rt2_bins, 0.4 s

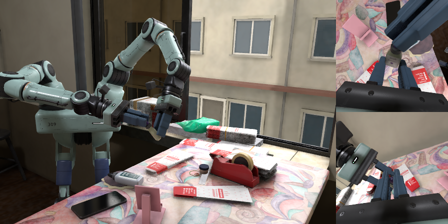R 525 262 225, 40 90 -18, 84 -44 -31, 13. L 521 312 181, 35 -34 -87, -92 -29 -26, 31. Camera 1455 184 485, -96 16 -24, 16 99 2

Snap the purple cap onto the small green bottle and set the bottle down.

0 128 128 128 128 128 128 255 129 130 125 128 128 128 187
